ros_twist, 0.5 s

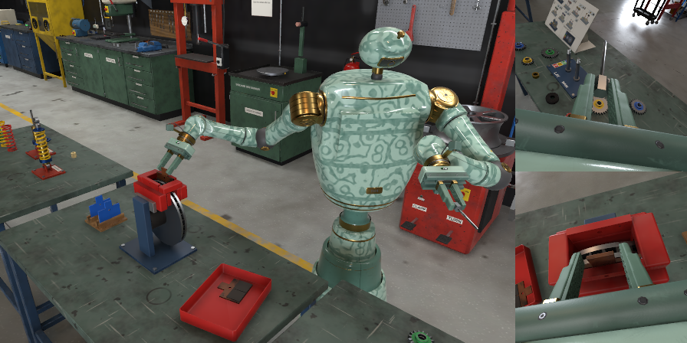R -31 -744 326, 51 -58 -63, -75 -66 0, 46. L 545 41 451, 94 -9 -32, -9 -100 0, 18. Base. Camera 1388 -556 960, -90 10 -42, 11 99 0

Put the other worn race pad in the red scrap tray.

right_twist: {linear: {x: 0.002, y: -0.004, z: -0.006}, angular: {x: 0.00, y: 0.00, z: 0.00}}
right_gripper: {position: 0.006}
left_twist: {linear: {x: 0.000, y: 0.000, z: 0.000}, angular: {x: 0.00, y: 0.00, z: 0.00}}
left_gripper: {position: 0.000}
cmd_vel: {linear: {x: 0.000, y: 0.000}, angular: {z: 0.000}}
